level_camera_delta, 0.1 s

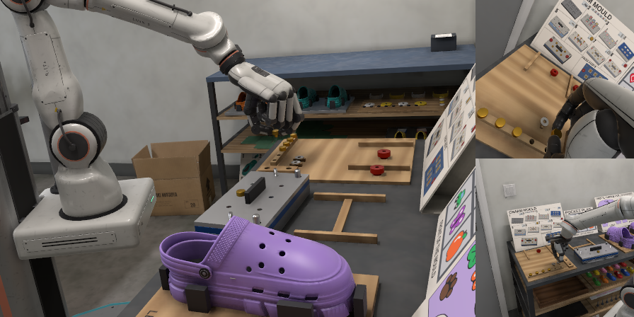R 53 353 1192, 1 100 1, 92 0 -40, 0, tips 24 51 153, 26 82 156, 9 62 93, -14 58 83, -30 59 75. Base. Camera 1224, -4 31 95, 99 11 0

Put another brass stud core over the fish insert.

R495496461500525501501t502515493i503485491m500500497r499501497l500501498 B500500500
